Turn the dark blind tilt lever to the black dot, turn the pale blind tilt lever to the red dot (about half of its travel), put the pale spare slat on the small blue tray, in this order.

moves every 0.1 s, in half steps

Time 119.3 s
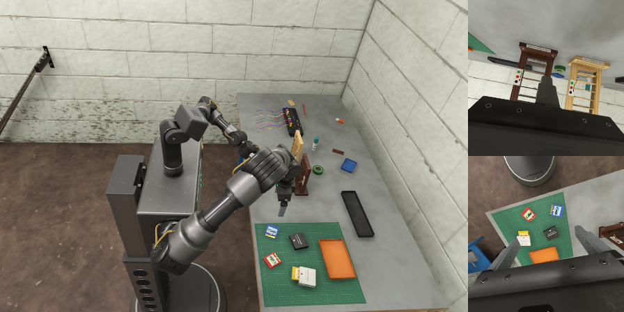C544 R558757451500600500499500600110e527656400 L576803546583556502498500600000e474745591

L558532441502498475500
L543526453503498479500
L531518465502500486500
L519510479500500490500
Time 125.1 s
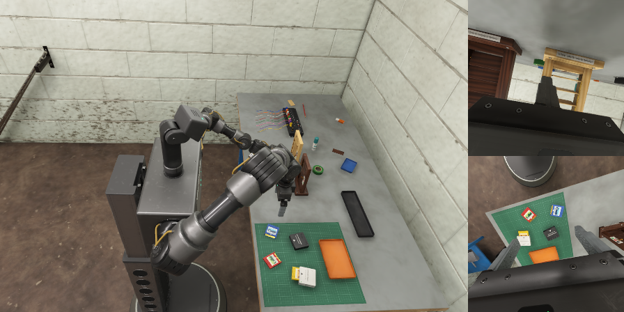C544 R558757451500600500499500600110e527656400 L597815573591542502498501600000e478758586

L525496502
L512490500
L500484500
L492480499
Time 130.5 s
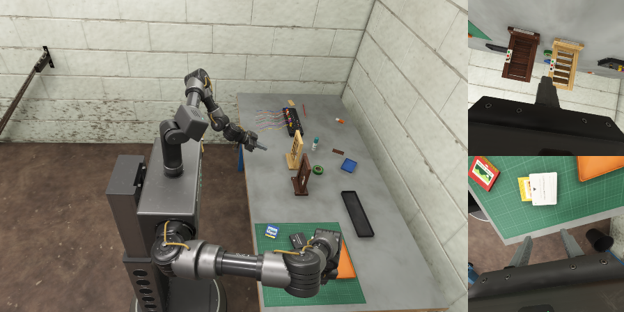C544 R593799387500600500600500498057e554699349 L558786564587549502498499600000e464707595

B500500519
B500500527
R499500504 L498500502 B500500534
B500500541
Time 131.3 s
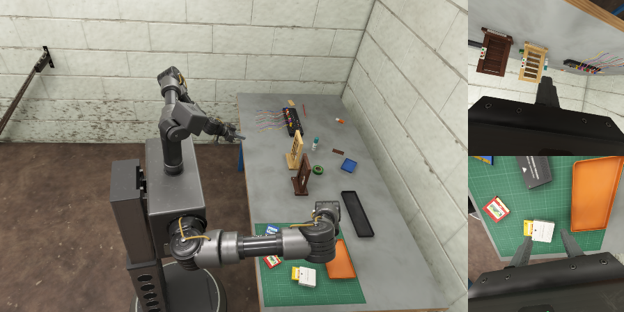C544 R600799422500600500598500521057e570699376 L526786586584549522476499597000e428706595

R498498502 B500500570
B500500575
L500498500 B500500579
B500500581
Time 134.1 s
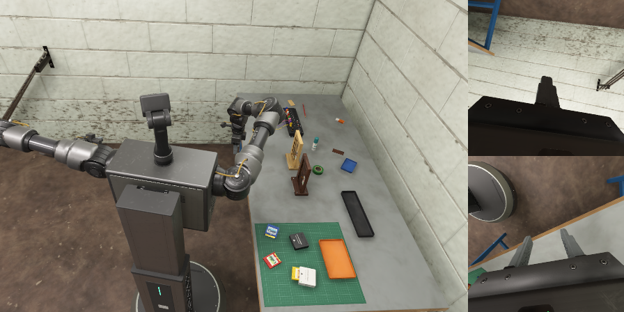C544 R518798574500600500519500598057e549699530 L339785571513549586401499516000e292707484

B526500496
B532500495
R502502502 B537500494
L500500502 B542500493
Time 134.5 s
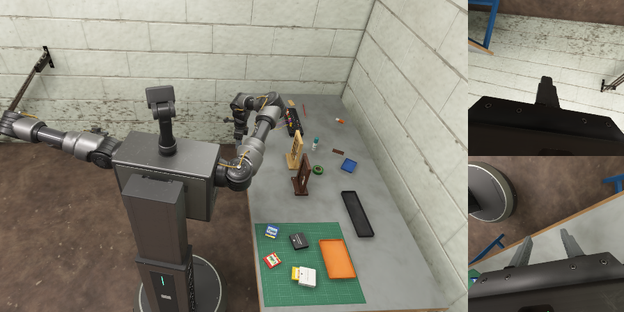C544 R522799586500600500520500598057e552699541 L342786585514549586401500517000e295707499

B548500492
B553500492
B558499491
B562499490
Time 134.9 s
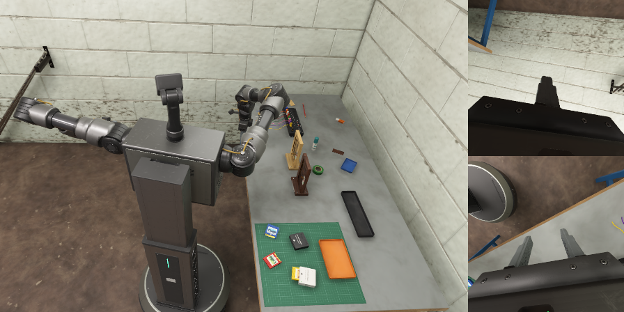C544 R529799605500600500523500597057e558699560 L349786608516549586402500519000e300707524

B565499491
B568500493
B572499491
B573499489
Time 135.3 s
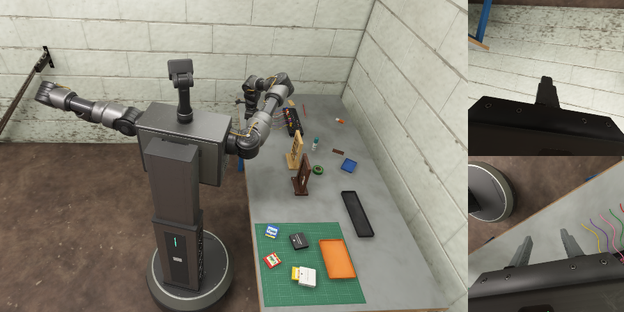C544 R538799628500600500525500597057e567699585 L357785635518549585402499521000e307707555

B575499489
B576499491
B577499489
B576499489
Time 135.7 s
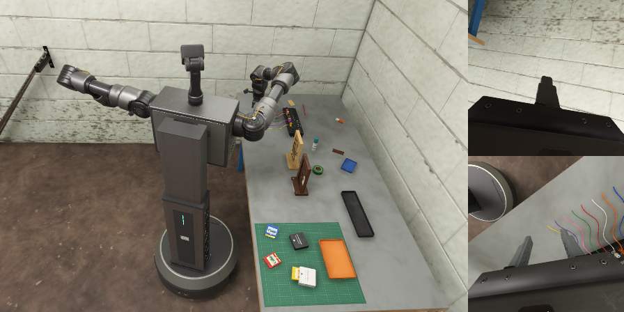C544 R551799659500600500528500596057e577699612 L372786673522549584403499525000e317707592

B575499490
B574499490
B573500491
B570500491
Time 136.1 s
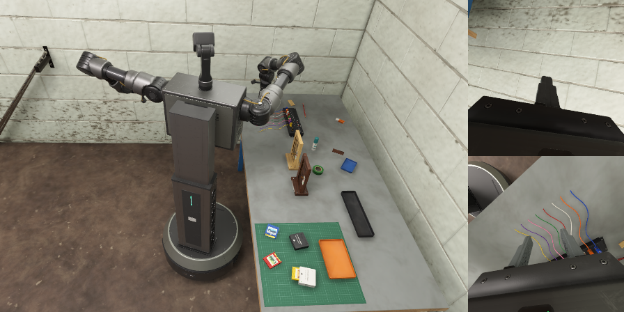C544 R562799684500600500531500595057e588699638 L383786702524549584404500528000e327707626

B568499489
B565499489
B560500492
B556500494
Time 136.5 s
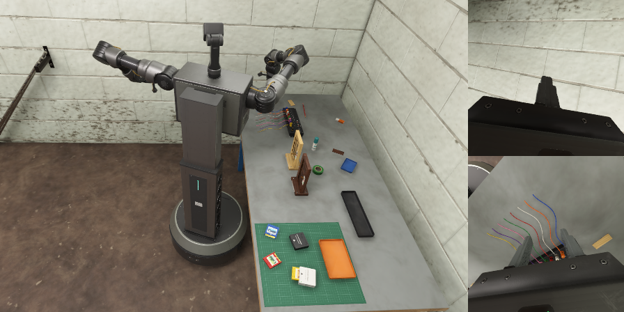C544 R575799711500600499534501594057e598699661 L397786735526549583405499530000e337707656

B552500492
B547500492
B542500493
B536500494
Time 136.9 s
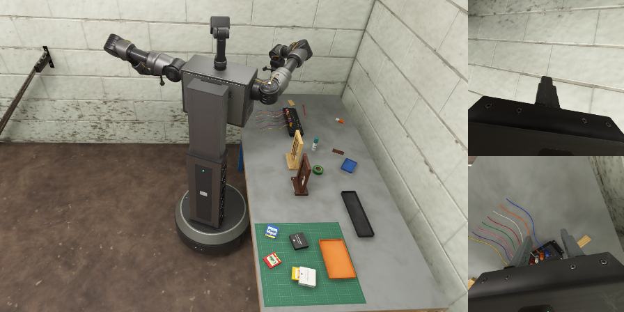C544 R583799726500600500535500594057e606699678 L405786754528549583405500532000e345707678

B530500495
B524500496
B518500497
B511500499
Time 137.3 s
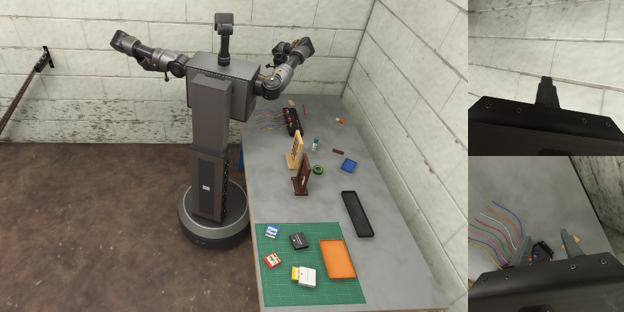C544 R589799737500600500537500593057e611699687 L411786767529549582406500533000e350707690

hold
hold
hold
R510504500500508500500
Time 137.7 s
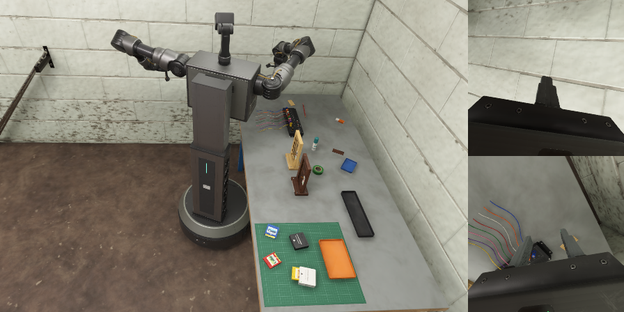C544 R589799738500600500537500593057e611699688 L412786768529549582406499533000e350707691

R523512505500516500500
R537520507500526500500
R543522506500532500500
R547524505500536500500
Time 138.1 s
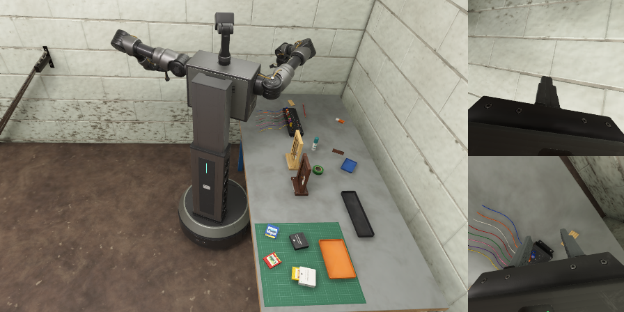C544 R594801739500600500548500587057e613703687 L412786768529549582406500533000e350707691

R549524505500538500500
R552526506500540500500
R552526508502540500500
R554526508502540498500
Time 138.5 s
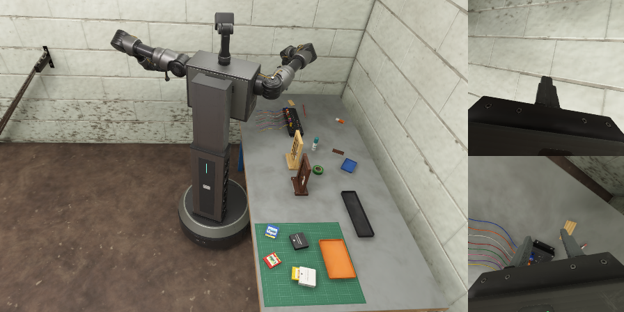C544 R604806740499600499570501571057e616709686 L411786767529549582406500533000e350707691

R554526506502538498500
R552526506500538500500
R550526507500538500500
R546524507500534500500
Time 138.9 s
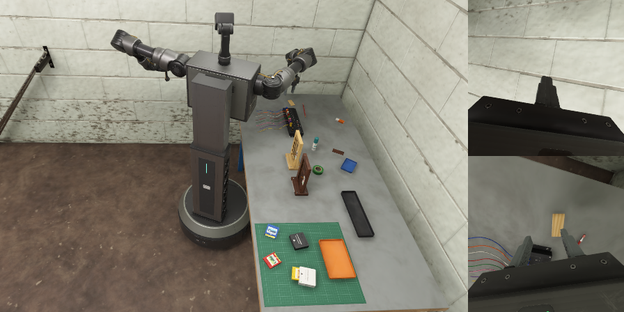C544 R615812741500600500587500550057e617715686 L411786767529549582406499533000e350707691

R539520506502530500500
R529514504502522500500
R520510501500516498500
R512506502500510498500
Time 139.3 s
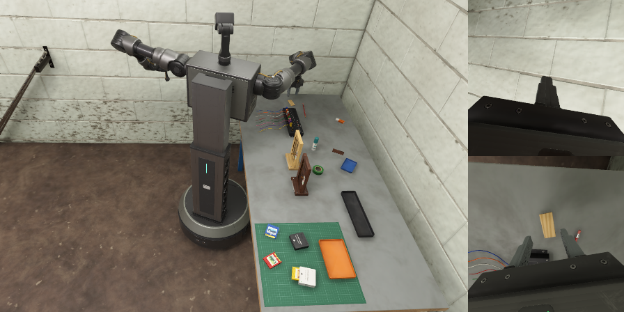C544 R623816742500600500595500531057e617719686 L412786767529549582406499533000e350707691

hold
R502500502
R502500500500500500500
hold
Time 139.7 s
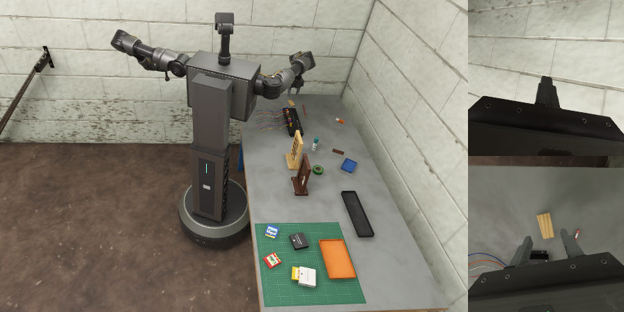C544 R623816743500600500596500529057e617720686 L411786767529549582406500533000e350707691

hold
hold
R500522498
R501544496
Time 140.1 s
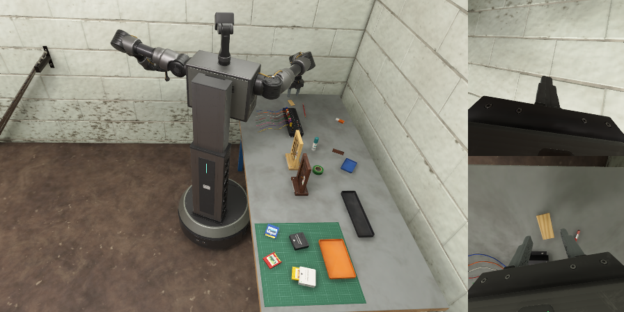C544 R623819742500600500596500529057e617721687 L411786767529549582406500533000e350707691

R501560494
R502558498500502502500
R500548498
R500536500
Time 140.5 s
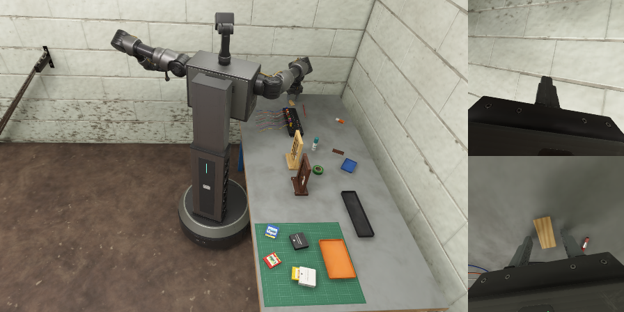C544 R624830742499600500596501528057e615729688 L412786767529549582406499533000e350707691

R500522500e494524501
R500512500e496518501
R502504500
hold
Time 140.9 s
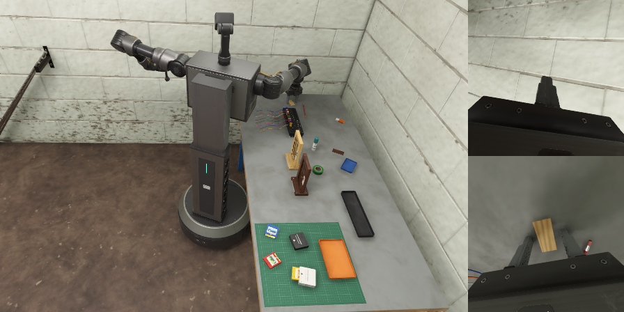C544 R624831742500600500596500528057e614732688 L411786767529549582406500533000e350707691

hold
R500504500500500500460
R500504500500500500460
R502504500500500500460
R502504500500498500460
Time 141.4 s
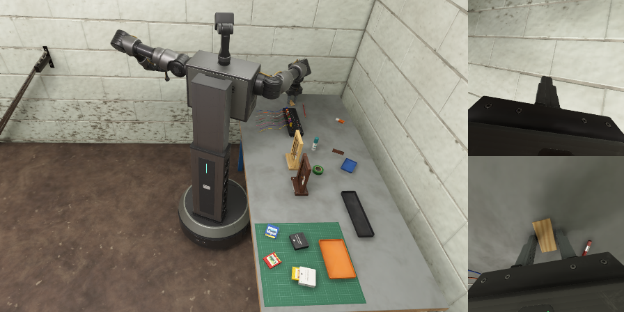C544 R624831742500600500596500528033e613732688 L411786767529549582406500533000e350707691

R500504498500498500460
hold
hold
hold
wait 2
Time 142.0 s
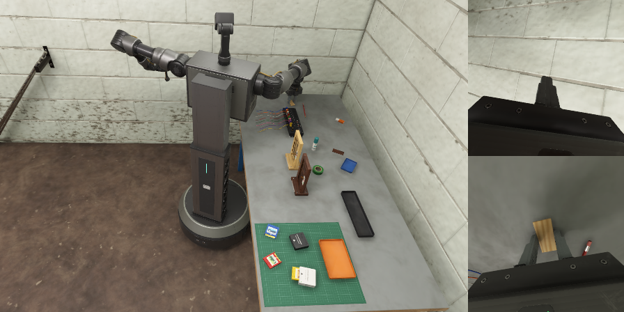C544 R624831742500600500596500529032e614732688 L411786767529549582406500533000e350707691

R500480498500504500500
R501456496498506500500
R512428486498510500500
R522418468498514500500
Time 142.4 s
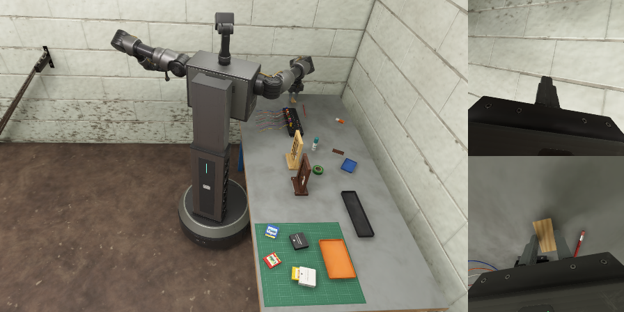C544 R625822740500600500597500524032e617727686 L411786768529549582406500533000e350707691

R540434441500516500500
R554460417500516502500
R563486406500516502500
R565494405500516502500
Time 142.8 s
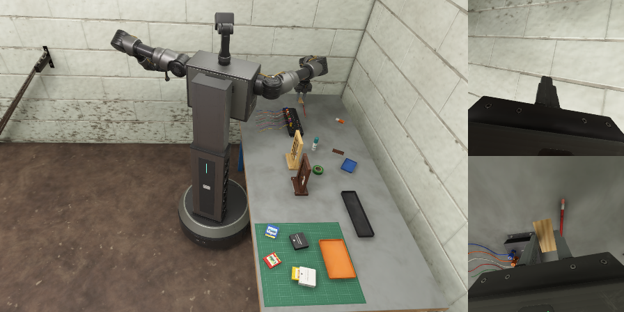C544 R636815724500600500599500513032e633718671 L412786767529549582406499533000e350707691

R562500404498514500500
R562500404498514500500
R560500404500514500500
R562500402500514500500
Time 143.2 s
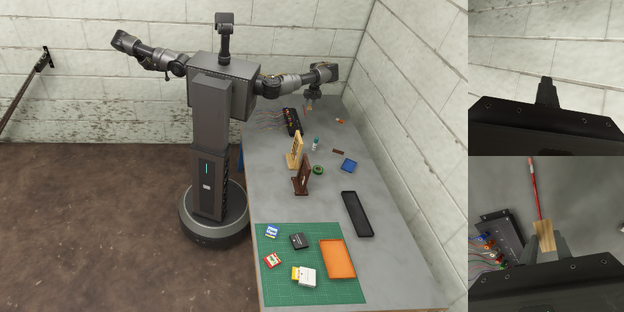C544 R648815705500600500600500503032e645718653 L411786767529549582406500533000e350707691

R560500402500514500500
R558500400498514500500
R554500399498514500500
R550498400500514500500e520496406
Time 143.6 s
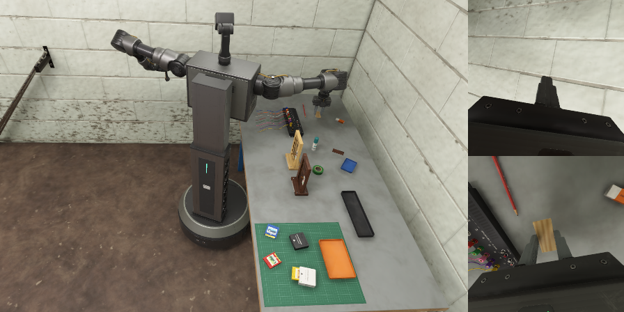C544 R660815684500600499600500493032e652718633 L412786767529549582406500533000e350707691

R547498396500514500500e518494402
R545500394500514500500
R541500393498514500500
R538500391498516500500
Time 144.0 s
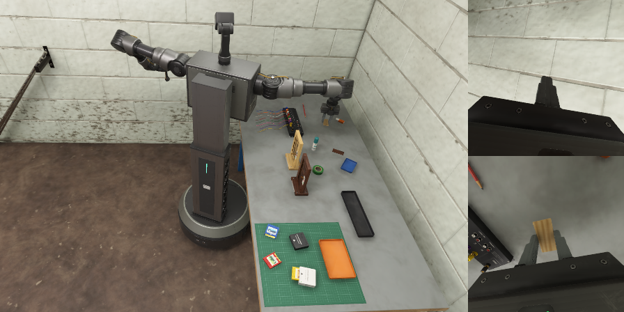C544 R669814663499600500599501483032e654718613 L412786767529549582406499533000e350707691

R534500392500518500500
R532500390500518500500
R530500388500518498500
R526500389500518498500
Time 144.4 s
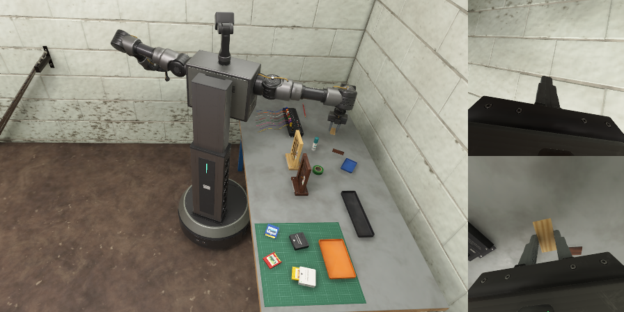C544 R675814641500600500596500471032e653720593 L412786767529549582406500533000e350707691

R522500388500518500500
R520500388498518500500
R519500386498518500500
R518500388500518500500e466504420
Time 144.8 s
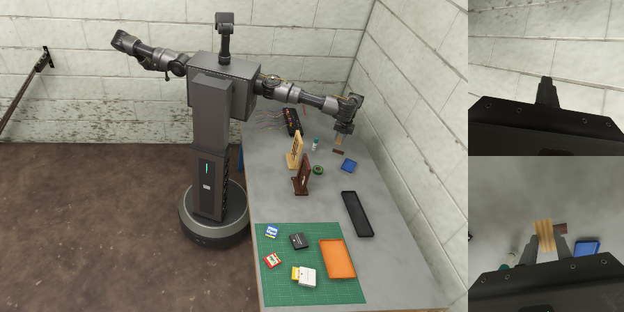C544 R679814618499600500591500459032e647724575 L412786767529549582406499533000e350707691

R515500386500518500500e467488428
R515500386498518500500e469480440
R514498395500516500500e472472450 Le500500500
R512498407500514498500
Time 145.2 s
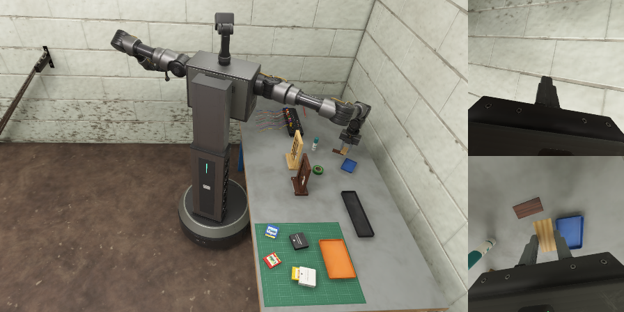C544 R682814596499600500585501448032e641721562 L412786767529549582406499533000e350707691

R509498428500510498500
R507500450500508500500
R505500469
R503502481498504500500
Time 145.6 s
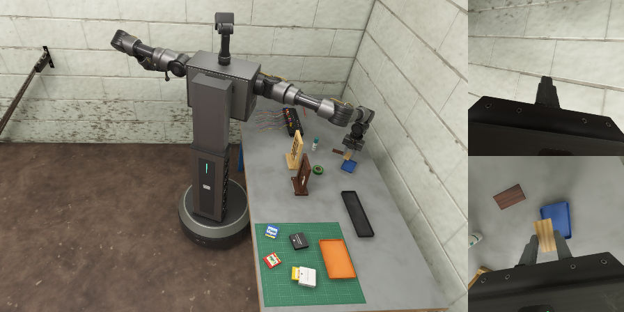C544 R683814586500600500583500444032e637719557 L412786767529549582406499533000e350707691

R501500492
hold
hold
hold
R515514492502498500500
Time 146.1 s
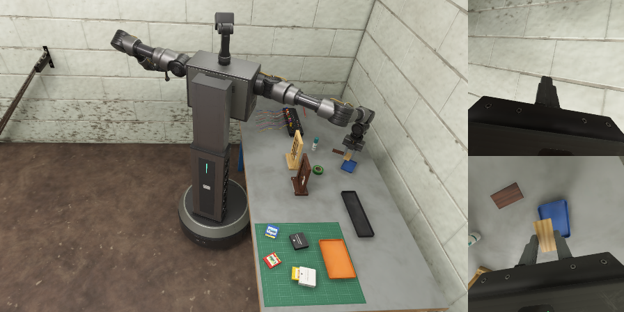C544 R683814585500600499582500443032e637719557 L411786767529549582406499533000e350707691

R528530484
R532540481
R524542486
R513542492
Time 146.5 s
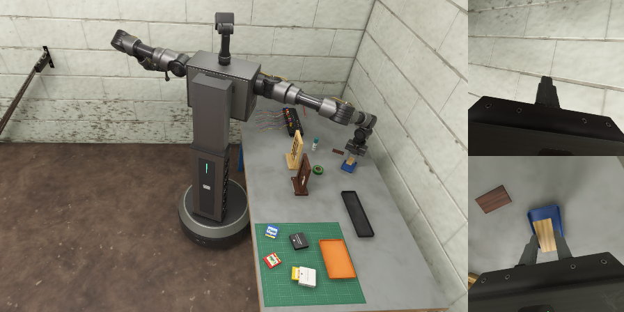C544 R688820583499600500583501444032e640720562 L412786767529549582406499533000e350707691

R506540497502500498500
R500538500
R500532500
R500522500
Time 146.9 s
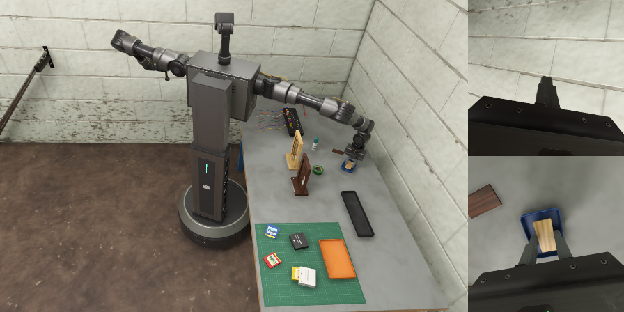C544 R689829582500600501583500444032e642722565 L411786767529549582406500533000e350707691

R500512500
hold
hold
hold
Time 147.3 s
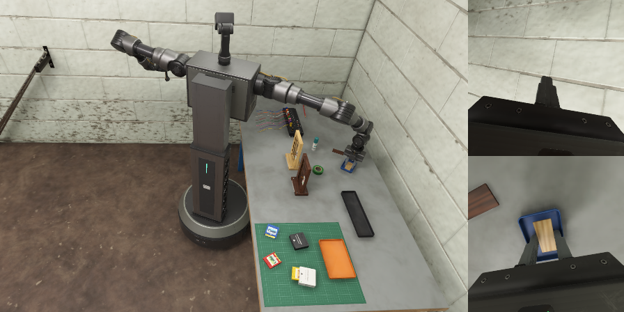C544 R689831582500600501583500444032e643722565 L412786767529549582406499533000e350707691

hold
R500502500500500500510
R500502500500500500506
Re502508498
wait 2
